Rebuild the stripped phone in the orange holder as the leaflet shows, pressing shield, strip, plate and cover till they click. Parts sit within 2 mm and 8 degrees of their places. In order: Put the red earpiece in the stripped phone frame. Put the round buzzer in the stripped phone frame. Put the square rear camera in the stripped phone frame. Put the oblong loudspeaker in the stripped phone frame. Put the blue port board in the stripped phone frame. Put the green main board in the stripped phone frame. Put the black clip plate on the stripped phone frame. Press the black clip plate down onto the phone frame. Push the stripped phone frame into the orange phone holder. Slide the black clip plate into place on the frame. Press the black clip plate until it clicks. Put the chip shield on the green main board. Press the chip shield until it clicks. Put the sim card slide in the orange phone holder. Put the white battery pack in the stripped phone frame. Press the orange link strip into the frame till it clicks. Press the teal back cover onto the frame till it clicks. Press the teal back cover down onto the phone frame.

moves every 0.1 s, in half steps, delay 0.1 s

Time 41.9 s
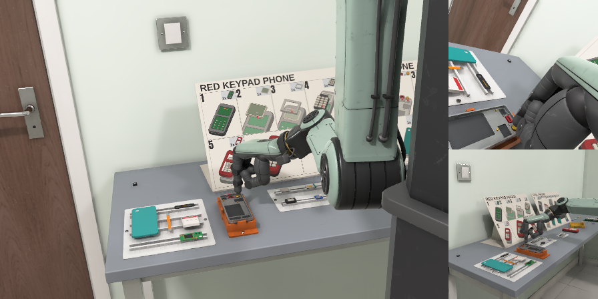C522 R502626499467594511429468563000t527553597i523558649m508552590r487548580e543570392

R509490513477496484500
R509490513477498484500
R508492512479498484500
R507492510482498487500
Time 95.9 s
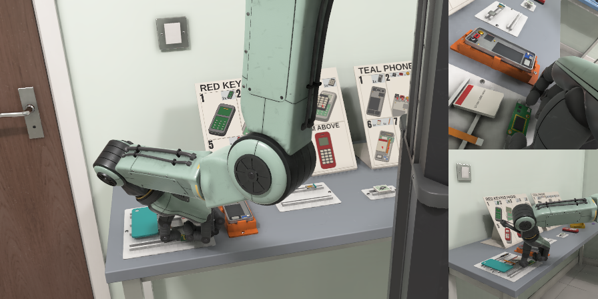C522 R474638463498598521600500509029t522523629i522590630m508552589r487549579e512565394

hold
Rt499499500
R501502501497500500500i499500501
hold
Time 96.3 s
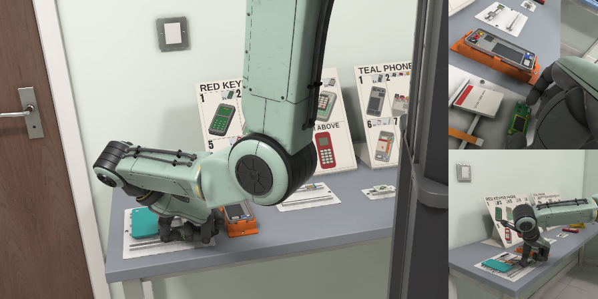C522 R474638463498598520600500509029t522522628i522589630m508552589r487549579e512565394

hold
hold
R499502501501500499500i499501501
R499502501503500500500
Ri499502500
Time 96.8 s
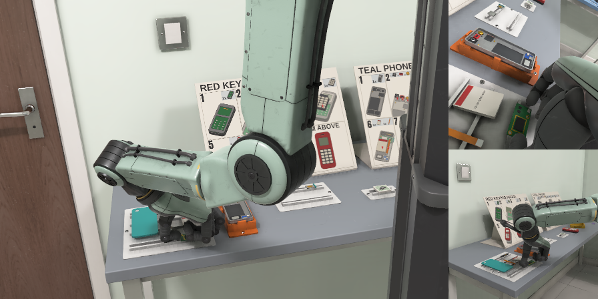C522 R474638463498598520600500509029t521522628i522589630m508552589r487549579e512565394

R500502500
Rt501500500
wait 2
Ri499501501
R500502500497500500500
hold
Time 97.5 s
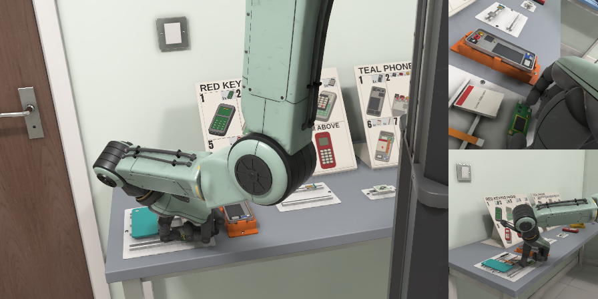C522 R474638463498598521600500509030t522522629i522590630m508552589r487549579e512565394

hold
Rt500502500i500499501
Rt500505500i500495500
hold
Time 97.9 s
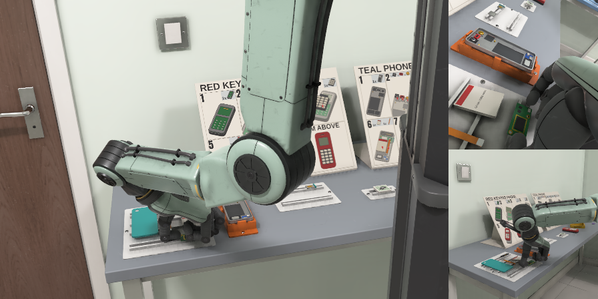C522 R474638463498598520600500509027t522524629i522589630m508552589r487549579e512565394

R500502500t500504500i501495500
Rt500501500i500498500
Rt500502499i500498499m500500497r500500498
R500502500m500500496r500500496
R500496500
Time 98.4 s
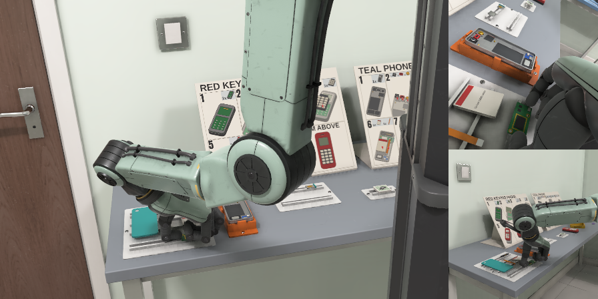C522 R474638463498598520600500509026t522525629i522588630m508553587r487549577e512565394

R500488500m500500496r500500497
R500482500
R500482500
R500488500
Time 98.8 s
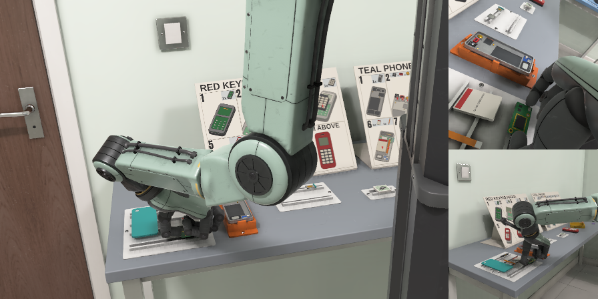C522 R474635463498598520600500509026t522525629i522588630m508553583r487549575e513565394

Rr500501499
hold
hold
R500488503
R501480504
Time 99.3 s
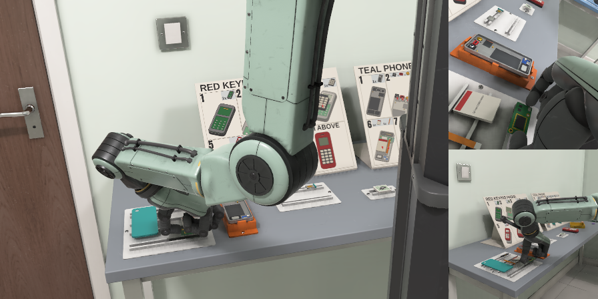C522 R474634463498598520600500509026t522525629i522588630m508553583r487550574e513565394

R507480510
R514484515
R519486523
R524492532
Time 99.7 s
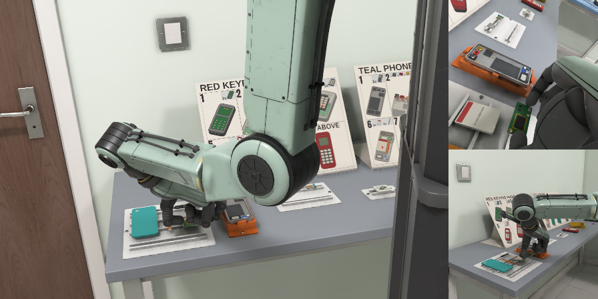C522 R476630465498598520600500509026t522525629i522588630m508553583r487550574e513565394

R532496544499498499500
R539498554
R547498562500498497500
R551498570
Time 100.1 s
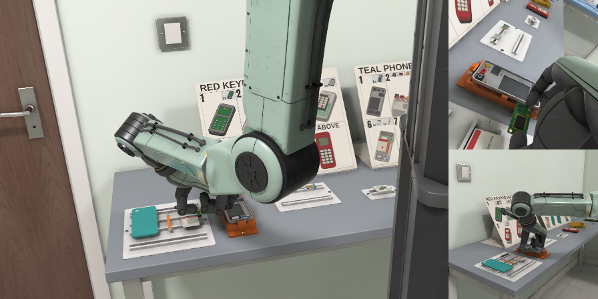C522 R484629476498598519599500510026t522525629i522588630m508553583r487550574e513565395

R550500565501498499500
R543502558501498499500
R534502545
R524504532
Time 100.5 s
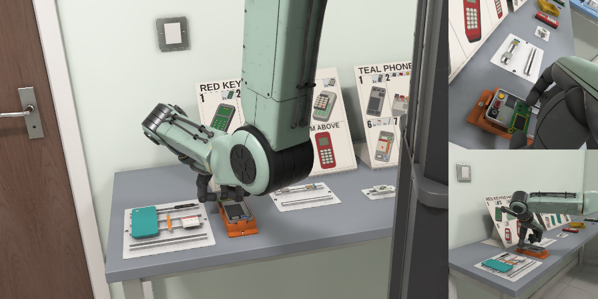C522 R494629489498598518599500512026t522525629i522588630m508553583r487550574e512565399

R515508519
R507512507
R501508501
hold
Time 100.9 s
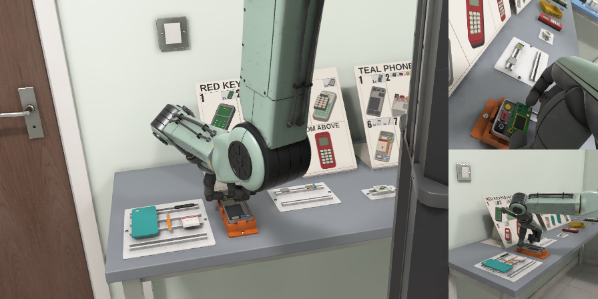C522 R497631493499598518599499512026t522525629i522588630m508553583r487550574e512565402

hold
hold
R500508500503498500500
R500516497507498502500
R500512497506500500500
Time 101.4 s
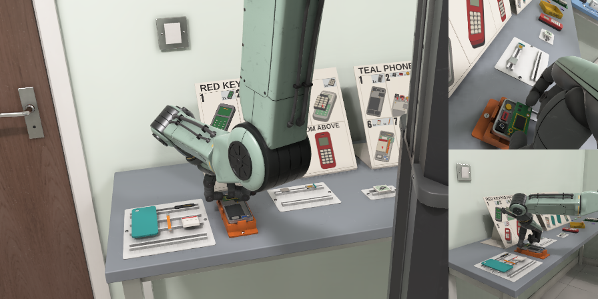C522 R497633493498598520599499512026t522525629i522588630m508553583r487550574e512565400

hold
hold
R500502500i500498500
R500500500t500501500i500499500
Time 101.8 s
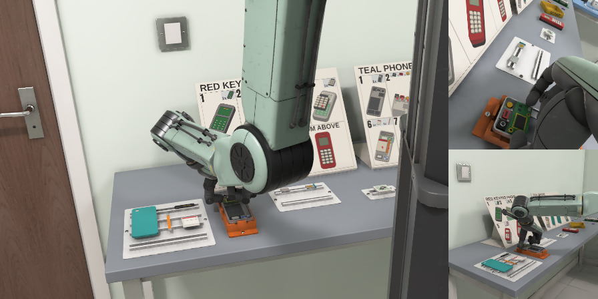C522 R497633493499598522599499512026t522526628i522589630m508553583r487550574e512565400

R501494499t500499500i500501500
R501486499
R501482499t500498500i500501501
R502484496t498495505i499504506m500500503r500499503
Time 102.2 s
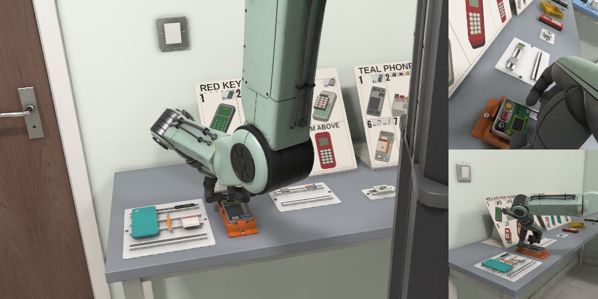C522 R497631493499598522599499512027t522525628i522589630m508553583r487550574e513565400

R500488492t497496505m500500505r500499504
R500492489m500500505r500499505
Rt498498503m500500504
hold
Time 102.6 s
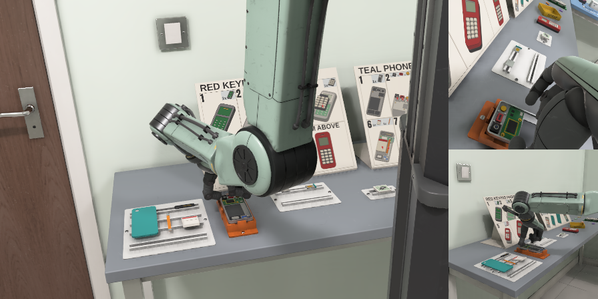C522 R497629491499598522599499512033t520520633i521593636m508552588r487549578e514565398

Rt501499501r500500501
hold
R500498500t502502496i500498497
R499490499500496500500t502506494i501495494
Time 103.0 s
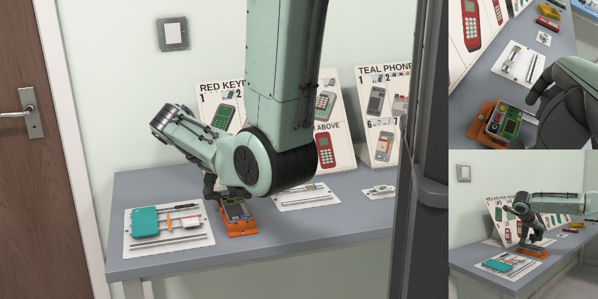C522 R497628491499598522599499512034t521520634i521593635m508552589r487549579e514565398

R497482500500492500500t502509495i502492495
R491482503500486500500t501510497i502491497
R487488504500478500500t500508499i501490500
R484492507500472500500i501489500
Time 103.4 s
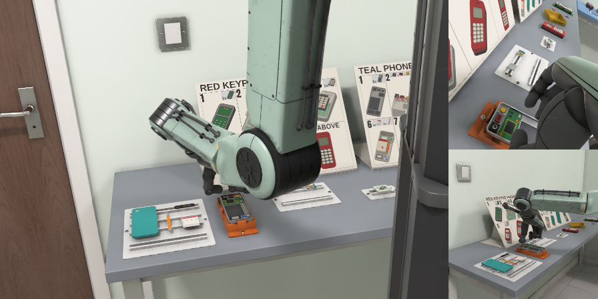C522 R496625491497598522598499520019t522529629i523584630m508552589r487549579e514565397

R480494508500468500500t500503500i500495500
R478496509500466500500t501506500i501495500
R480498508501466501500t500502500i500499500
R481498506501466501500t500501498i501493497m500500499r500500499
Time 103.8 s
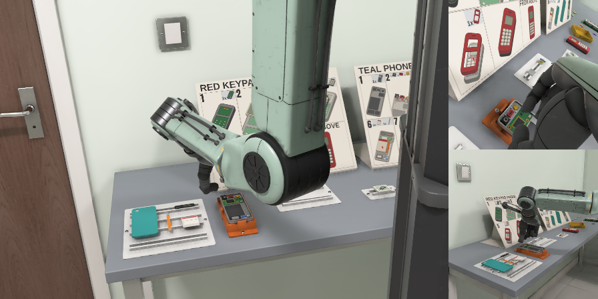C522 R491624493492598520590499544009t522535629i524575631m508552589r487549579e517566393

R483498505500464500500t500497500i500499500m499500500r500500501
R481498506500464500500t500501500i500499500
R483500508501466501500t500503501m500500501r500500501
R483500508501466501500t500504500
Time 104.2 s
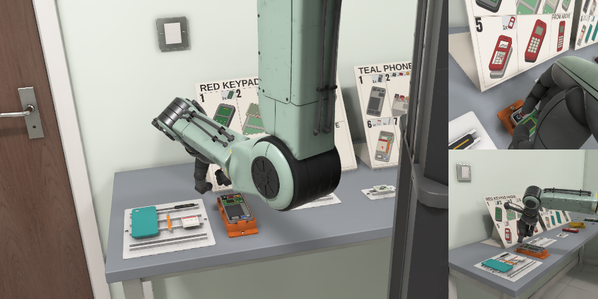C522 R487624495487598517575499566008t522535628i524573630m507552589r487549580e519566389

R484500507500466500500t501504498i501496498m500500499r500500499
R484498507500464500500t501511495i502489495m500500496r500500496
R483500508501464501500t500501501i500501501m500501500r500500499
R483500508501466501500m500500502r500500501
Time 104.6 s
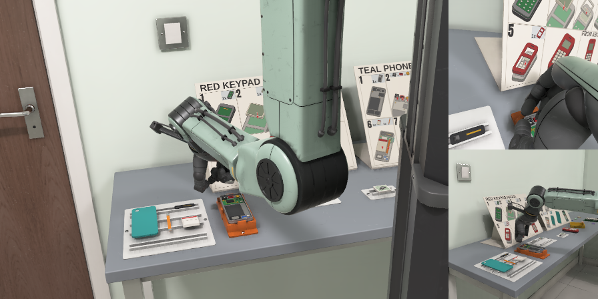C522 R482624496483598512552499586000t523544626i525566627m508552587r487549578e521566386

R483500508499466501500
R481500506499464501500
R480500508500464500500
R480502508500466500500
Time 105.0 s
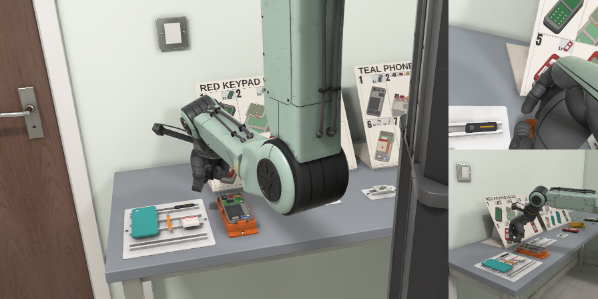C522 R479624497480598506530500595004t522540629i524573631m508552590r487549580e521566385

R480502508500466500500
R480504508501468501500
R480504508501470501500
R483506508500474500500
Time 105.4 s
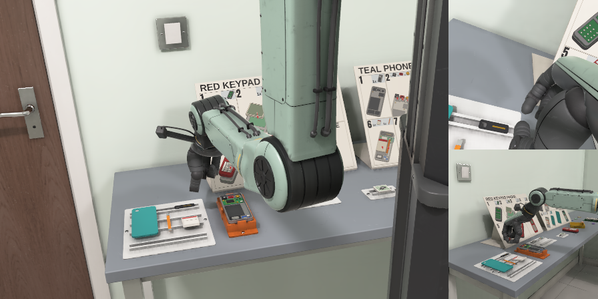C522 R474625499479598501505500600004t522539629i524573631m508552590r487549580e520566387

R487510507500480500500
R491514503499488501500
R497514500499494501500
R500508500
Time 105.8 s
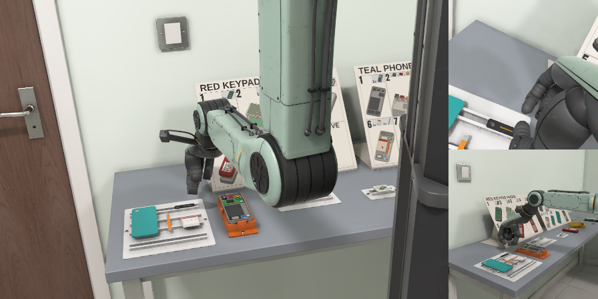C522 R472627500480598498492500600004t522539629i524573631m508552590r487549580e519566390

hold
hold
R493502498
R486504500
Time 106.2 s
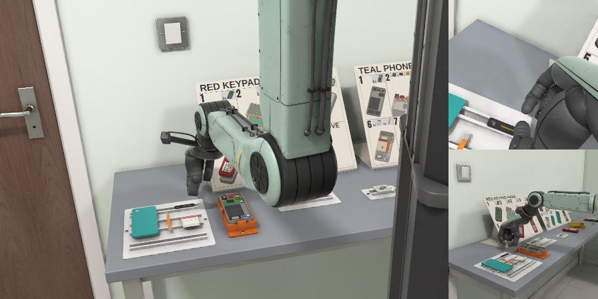C522 R471628500479598498491500600004t522539629i524573631m508552590r487549580e519566390

R486508500
R487512498
R490516498
R494520500
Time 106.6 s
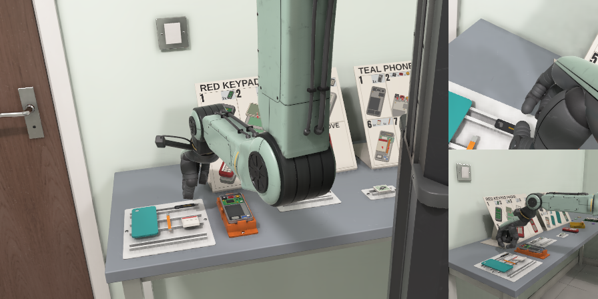C522 R468631500479598498491500600004t522539629i524573631m508552590r487549580e518566391

R497526500
R499530499
R499528499
R499524499
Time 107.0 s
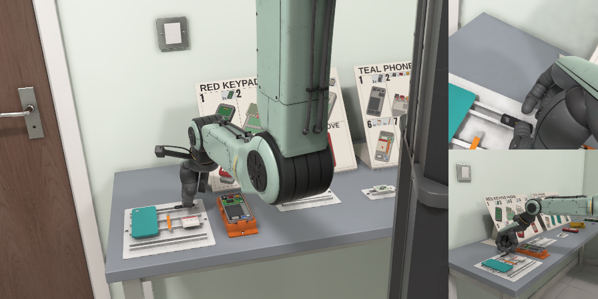C522 R468636500479598498491500600004t522539629i524573631m508552590r487549580e518566392

R500514500
hold
hold
R500500500t500502500i500498500
Rt499506500i500495500
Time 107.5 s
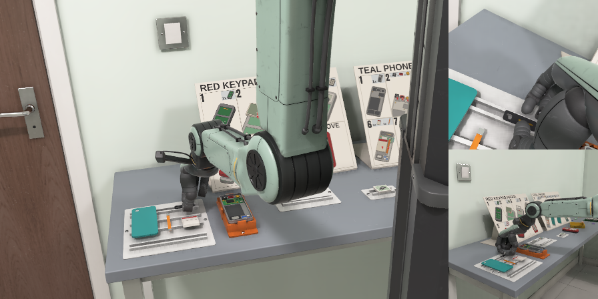C522 R468638500479598498491500600004t523540629i524573631m508552590r487549580e518566393

hold
R501498499t500504500i501495500
Rt501501499i501498498m500500499r500500499
Rm500500497r500500497
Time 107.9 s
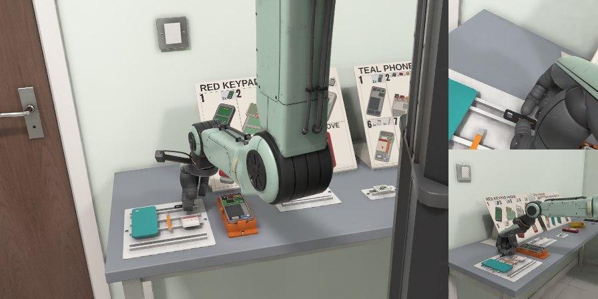C522 R468638499479598498491500600000t522543630i524571632m508552590r487549580e518566393

Rm500500496r500500496
Rm500500496
R499494499
R499486499m500500498r500501498
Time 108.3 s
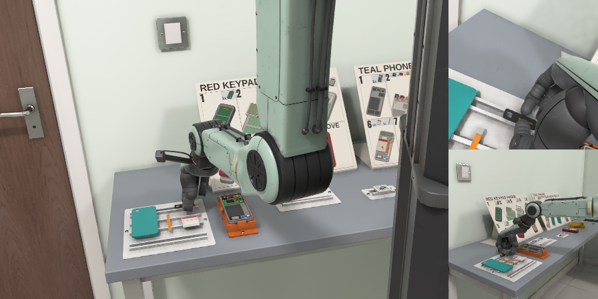C522 R468638499479598498491500600001t523542629i525571630m508552586r487549576e518566393

R500480500
R500482500
R500490500
hold
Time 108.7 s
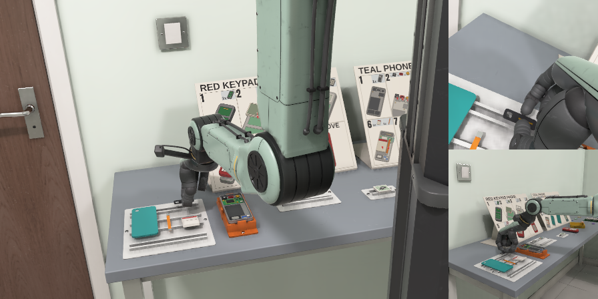C522 R468634499479598498491500600001t523542629i525571630m508552584r487550574e518566392

hold
R501490501
R503480500
R508480500501500499500
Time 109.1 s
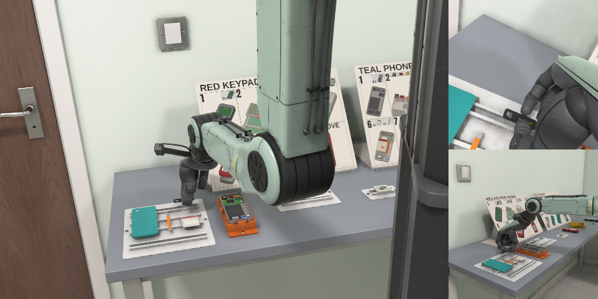C522 R468633500479598498491500600001t523542629i525571630m508552584r487550574e518566391

R516484499
R523488501
R531492501
R538496500500500497500
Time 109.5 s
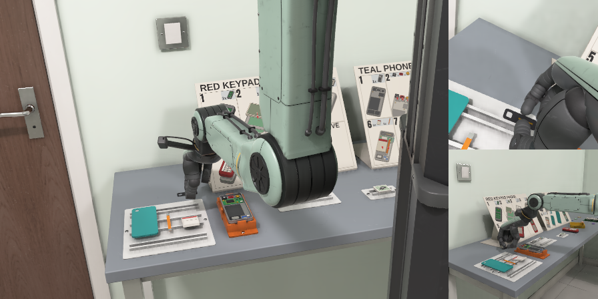C522 R472629499480598499491499600001t523542629i525571630m508552584r487550574e519566389

R544496500502502496500
R554498499503502497500
R564500501503502497500
R565500502502502496500
